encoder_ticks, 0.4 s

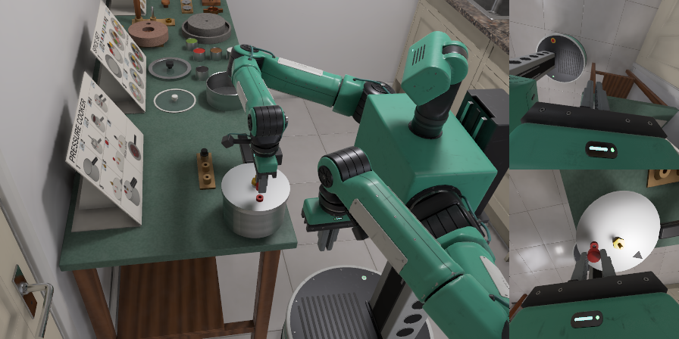R joints 98 25 -80 116 -77 99 -89, 438 -33 1042, -1 -1 -100, 4 -100 1, 24. L joints 142 60 -106 131 -52 96 -18, 354 251 1142, -1 0 -100, 100 4 -1, 5. Torso joints 575. Camera 622 800 1874, -14 -72 -68, -99 14 6
3167,2327,1138,3371,1174,3174,1038,24,3664,2733,836,3542,1460,3140,1842,5,575

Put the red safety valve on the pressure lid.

3164,2326,1138,3371,1171,3172,1031,19,3664,2733,836,3542,1460,3140,1842,7,576
